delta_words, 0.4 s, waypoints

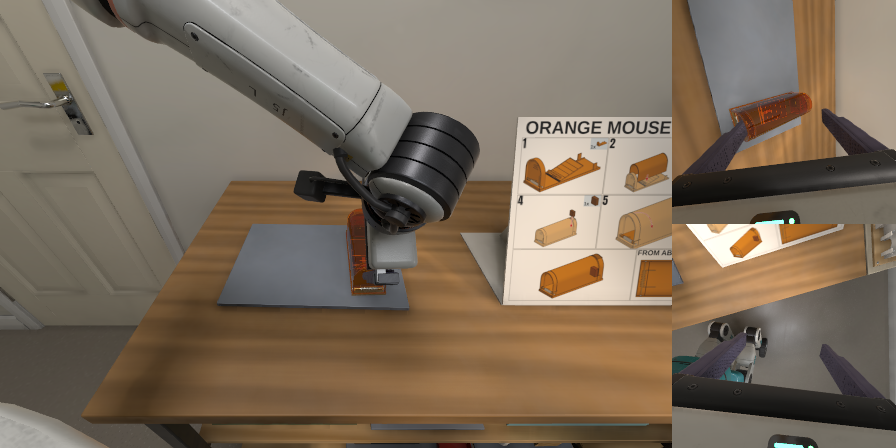R 439 88 48, 0 100 0, 92 0 -40, 128. L 54 282 346, -3 76 65, -2 -66 75, 128. Base. Head 24 37. Camera 1186, 0 61 80, 100 0 0

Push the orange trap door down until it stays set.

L down 6 away 4 tipaway 0 B500500500 E500500
